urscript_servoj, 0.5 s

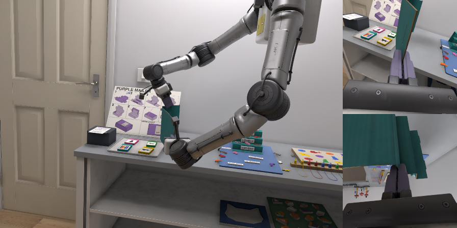R joints 51 21 -79 72 70 -103 26, 460 -145 1007, -46 -21 -87, 43 -90 -1, 1. L joints 3 26 -32 62 142 -62 49, 382 171 921, 33 -94 0, -94 -33 0, 1. Torso joints 697. Base. Camera 232 1318 1250, 14 -97 -19, -99 -16 7
servoj([0.8920, 0.3596, -1.3719, 1.2524, 1.2192, -1.7936, 0.4544]) # right
rq_move(253) # right
servoj([0.0457, 0.4591, -0.5586, 1.0907, 2.4788, -1.0901, 0.8482]) # left
rq_move(252) # left
set_torso([0.697])
set_base([0.000, 0.000, 0.0000])

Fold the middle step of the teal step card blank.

servoj([0.7671, 0.4124, -1.1454, 1.2846, 1.3416, -1.6326, 1.1144]) # right
rq_move(255) # right
servoj([0.0478, 0.4563, -0.5567, 1.0769, 2.4804, -1.1048, 0.8361]) # left
rq_move(255) # left
set_torso([0.698])
set_base([0.000, 0.000, 0.0001])
